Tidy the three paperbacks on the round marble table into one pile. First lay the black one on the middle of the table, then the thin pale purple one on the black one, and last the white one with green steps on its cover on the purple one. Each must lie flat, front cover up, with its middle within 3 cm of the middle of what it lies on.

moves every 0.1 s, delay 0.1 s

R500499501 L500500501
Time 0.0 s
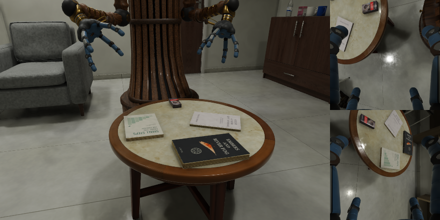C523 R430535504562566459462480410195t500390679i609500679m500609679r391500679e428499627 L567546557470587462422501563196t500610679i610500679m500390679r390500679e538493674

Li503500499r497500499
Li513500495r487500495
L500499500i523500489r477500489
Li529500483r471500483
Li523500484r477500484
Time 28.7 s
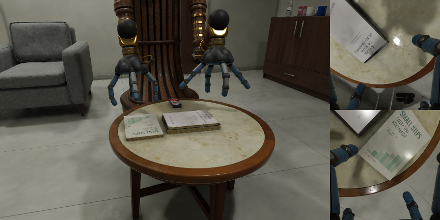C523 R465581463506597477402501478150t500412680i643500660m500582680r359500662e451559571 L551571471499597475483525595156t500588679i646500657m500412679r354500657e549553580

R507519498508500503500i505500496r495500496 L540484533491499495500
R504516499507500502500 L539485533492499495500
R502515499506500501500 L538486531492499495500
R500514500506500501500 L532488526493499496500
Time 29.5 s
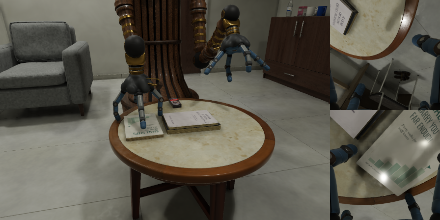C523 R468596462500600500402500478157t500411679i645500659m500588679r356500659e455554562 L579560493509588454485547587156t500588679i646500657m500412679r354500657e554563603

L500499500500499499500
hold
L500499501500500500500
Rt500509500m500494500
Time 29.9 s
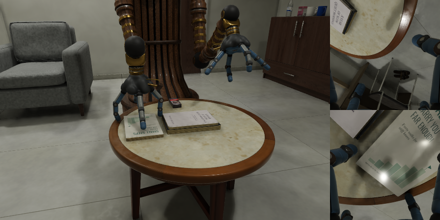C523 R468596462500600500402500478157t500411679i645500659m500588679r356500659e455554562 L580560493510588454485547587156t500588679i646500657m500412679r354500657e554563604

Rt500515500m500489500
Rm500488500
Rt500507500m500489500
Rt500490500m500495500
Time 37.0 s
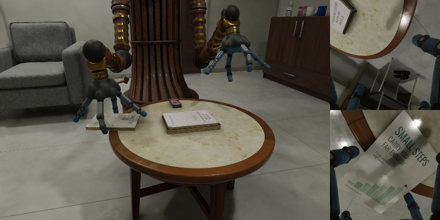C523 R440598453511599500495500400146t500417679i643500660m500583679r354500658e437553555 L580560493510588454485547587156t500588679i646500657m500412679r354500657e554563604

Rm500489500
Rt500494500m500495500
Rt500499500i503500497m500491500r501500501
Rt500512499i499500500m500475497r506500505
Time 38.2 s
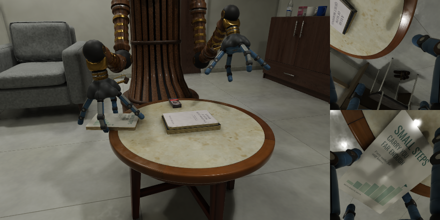C523 R440598453511599500495500400128t500423679i631500670m500570678r371500670e437553555 L580560493510588454485547587156t500588679i646500657m500412679r354500657e554563604

Rr509500505
R500498500
Rt500526497i497500501m500464492r505500502
Ri496500502r504500502
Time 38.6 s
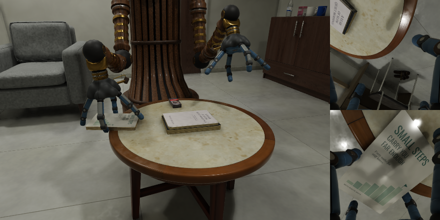C523 R440598453511599500495500400128t500423679i629500671m500570679r380500675e437553555 L580560493510588454485547587156t500588679i646500657m500412679r354500657e554563604

Ri495500503r504500501
Ri494500503
R501494501
R501488501
R505482500498499500500i496500501
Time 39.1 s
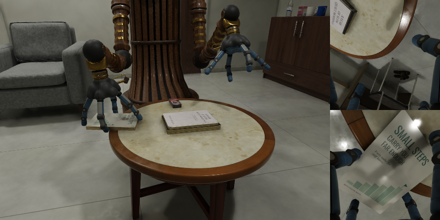C523 R440597453511599500495500400128t500423679i621500675m500570679r385500677e437553555 L580560493510588454485547587156t500588679i646500657m500412679r354500657e554563604

R512477500495499500500
R520472500493499500500t500529496i496500501m500461491
R526467500492498499500t500532495i498500501m500457489
R529465500491498499500m500456489
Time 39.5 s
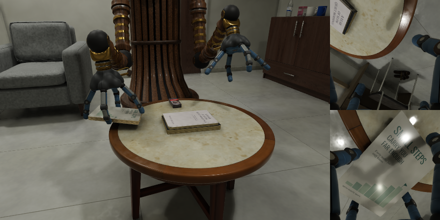C523 R445588453511599493497493400128t500422679i616500676m500570679r385500677e439553556 L579560493510588454485547587156t500588679i646500657m500412679r354500657e554563604

R529465500490498499500t500532495
R528466500491498500500m500456488
R526468500491498500500
R522473500493498499500
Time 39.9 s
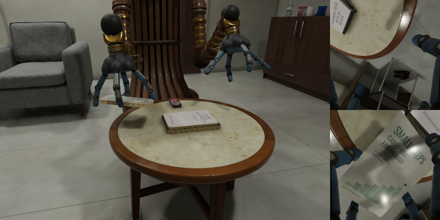C523 R457573452511597479499479402128t500422679i615500677m500570678r385500677e443554558 L580560493510588454485547587156t500588679i646500657m500412679r354500657e554563604

R515481500495499499500
R509488500
R503495500499500500500
R500498500
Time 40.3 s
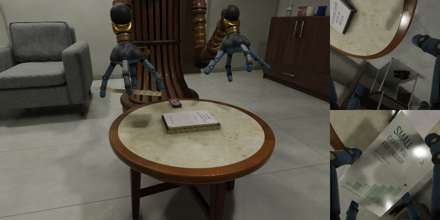C523 R465565452512595472501472404128t500422679i615500677m500570678r385500677e445554558 L580560493510588454485547587156t500588679i646500657m500412679r354500657e554563604

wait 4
R499499501
hold
hold
hold
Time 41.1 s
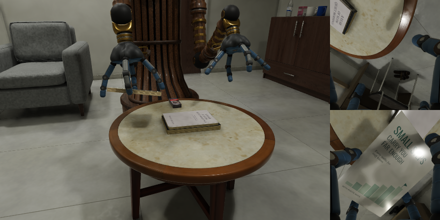C523 R465565452512595471501471404128t500422679i615500677m500570678r385500677e445554558 L580560493510588454485547587156t500588679i646500657m500412679r354500657e554563604

R510498500501499500500
R522498499502498500500
R536499498504496500500t500533495m502456489
R546499497505495500500
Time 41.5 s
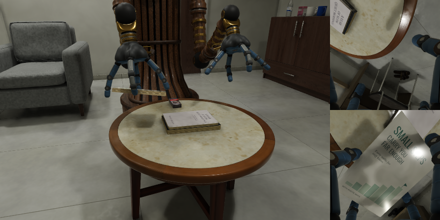C523 R471565451512596474503474404128t500422679i615500677m499570678r385500677e447553557 L580560493510588454485547587156t500588679i646500657m500412679r354500657e554563604

R551498497506495500500
R552497497506496500500
R552497496505495500500m499456489
R551499497505495500500
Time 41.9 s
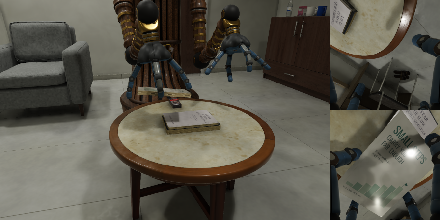C523 R493565449513598484510483402128t500423679i615500677m501570679r385500677e455546549 L580560493510588454485547587156t500588679i646500657m500412679r354500657e554563604

R548504497506495499500
R543510497506496499500
R530518498505497500500
R518526499505498500500
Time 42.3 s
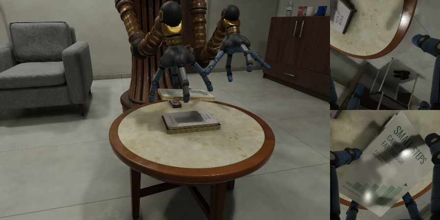C523 R514569448513599494517492402128t500423679i615500677m500570679r385500677e465537542 L580560493510588454485547587156t500588679i646500657m500412679r354500657e554563604

R507533499505499499500
R501535500504499499500
R498530500
R498521500500500500500
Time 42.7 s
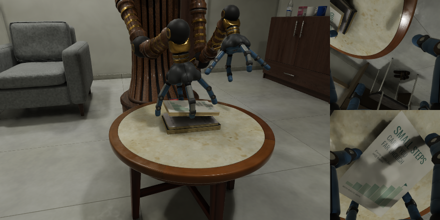C523 R517583448513599502519500402128t500423679i615500677m500570679r385500677e467534540 L580560493510588454485547587156t500588679i646500657m500412679r354500657e554563604

R498515500
R499511501
R499506501500500499500
Rt500525497m500466493
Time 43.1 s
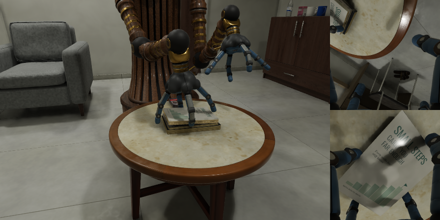C523 R517590448513599502519500402128t500423679i615500677m500570679r385500677e467535541 L580560493510588454485547587156t500588679i646500657m500412679r354500657e554563604

R499499500t500508500m500488499
Rt500499500m500501500
Rt500499500
Rt500499500m500502500
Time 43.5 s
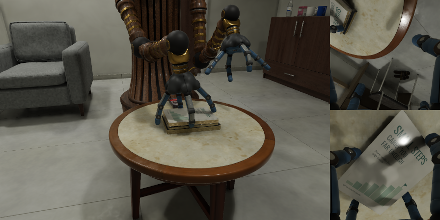C523 R517590448513599502519500402131t500421679i615500677m500572679r385500677e466535541 L580560493510588454485547587156t500588679i646500657m500412679r354500657e554563604

Rt500499500m500502500
Rt500492500i509500496m500508500r491500496
Rt500486500i517500491m500516500r481500490
Ri517500491m500514500r482500490
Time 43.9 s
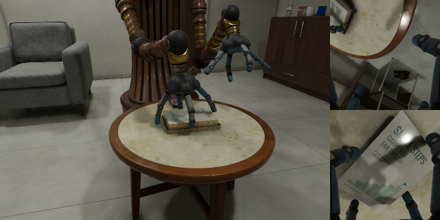C523 R517590448513599502519500402141t500416679i619500675m500577679r381500675e466535541 L580560493510588454485547587156t500588679i646500657m500412679r354500657e554563604

Rt500494500i516500489m500508500r484500490
Ri515500489r487500491
Rt500502500i512500490r490500492
Rt500503500i508500493r492500494
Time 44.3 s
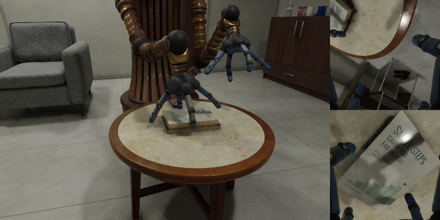C523 R517590448513599503519500402161t500407679i640500663m500587679r360500663e466535541 L580560493510588454485547587156t500588679i646500657m500412679r354500657e554563604

Rt500504500i504500497
Rt500504500
R499497501
R499489501
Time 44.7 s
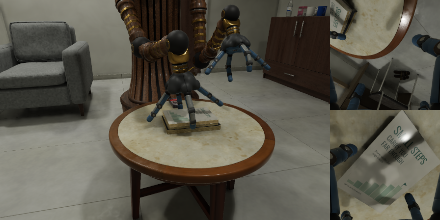C523 R517590448513599503519500402156t500411679i646500657m500587679r355500658e466535541 L580560493510588454485547587156t500588679i646500657m500412679r354500657e554563604

R499480500r499500499
R495475501499500500500
R487475504497501501500
R474480507495501501500r498500498
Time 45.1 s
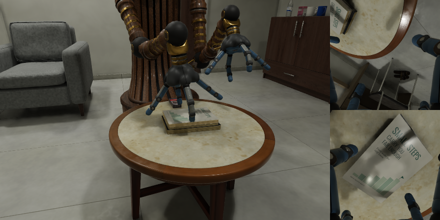C523 R515582448513599501518499402156t500412679i645500658m500587679r356500659e466535541 L580560493510588454485547587156t500588679i646500657m500412679r354500657e554563604

R463484510493500501500
R456486512491500501500
R452486513490501502500
R450487513490501502500
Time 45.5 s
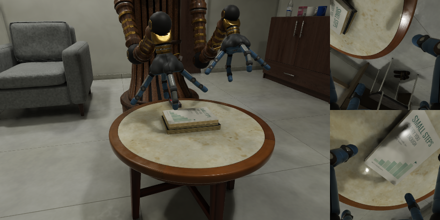C523 R499574452512599488517486403156t500412679i645500658m500587679r356500659e459545549 L580560493510588454485547587156t500588679i646500657m500412679r354500657e554563604

R450486513491501502500
R450486513491501502500
R450486513490500502500
R449487513490501502500
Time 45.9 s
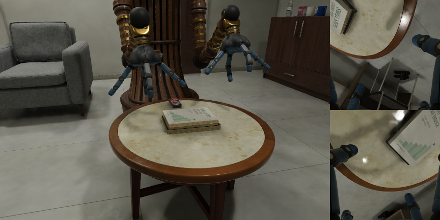C523 R477568457510596473517472406156t500412679i645500658m500587679r356500659e448554560 L580560493510588454485547587156t500588679i646500657m500412679r354500657e554563604

R450486513490501502500
R453487512490501502500
R456488511491501502500
R466491508494501502500
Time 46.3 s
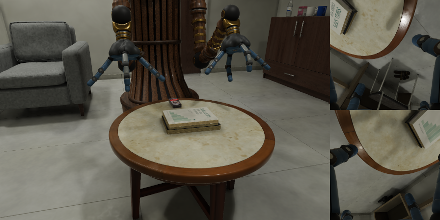C523 R456562462507591458517458411156t500412679i645500658m500587679r356500659e440561572 L580560493510588454485547587156t500588679i646500657m500412679r354500657e554563604

R479493505496501501500
R490497503
hold
R500499501500500501500
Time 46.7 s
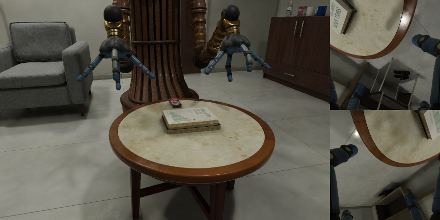C523 R448560464506588454517453413156t500412679i645500658m500587679r356500659e437563577 L580560493510588454485547587156t500588679i646500657m500412679r354500657e554563603

hold
hold
hold
hold
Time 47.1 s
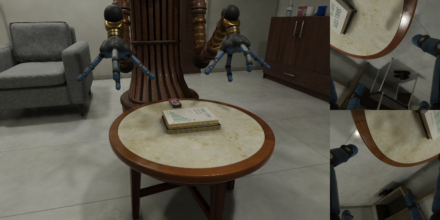C523 R448560464506588454517453413156t500412679i645500658m500587679r356500659e437563577 L580560493510588454485547587156t500588679i646500657m500412679r354500657e554563603

hold
hold
hold
hold
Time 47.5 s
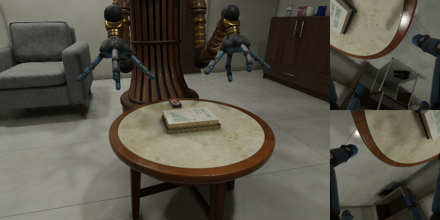C523 R448560464505588454517453413156t500412679i645500658m500587679r356500659e437563577 L580560493510588454485547587156t500588679i646500657m500412679r354500657e554563603

hold
hold
hold
hold
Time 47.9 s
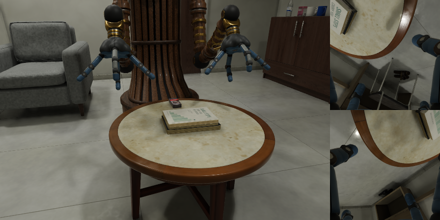C523 R448560464505588454517453413156t500412679i645500658m500587679r356500659e437563577 L580560493510588454485547587156t500588679i646500657m500412679r354500657e554563603

done
